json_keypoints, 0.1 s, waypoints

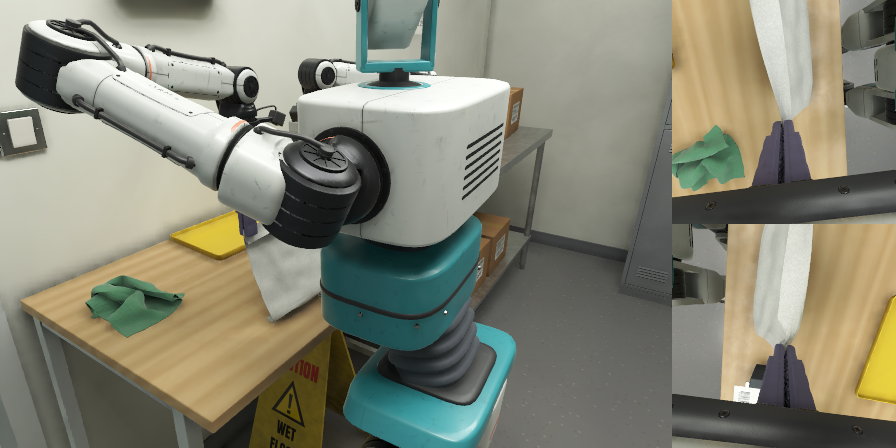R 337 -203 185, 0 0 -100, 100 -5 0, 2. L 348 21 186, 0 0 -100, -100 5 1, 3. Base. Camera -230 632 536, 49 -78 -38, -85 -53 -1
{"right": {"points": [337.0, -203.3, 305.4, 325.4, -202.8, 185.4, 347.9, -204.0, 185.4]}, "left": {"points": [348.7, 21.1, 305.9, 336.8, 22.0, 185.9, 359.4, 20.8, 185.8]}, "base": [0.0, 0.0, 0.000]}

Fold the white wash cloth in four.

{"right": {"points": [348.4, -203.3, 296.4, 337.7, -203.1, 176.4, 358.8, -204.0, 176.4]}, "left": {"points": [360.2, 21.4, 297.1, 347.6, 21.8, 177.2, 371.6, 20.7, 177.0]}, "base": [0.0, -0.1, 0.000]}
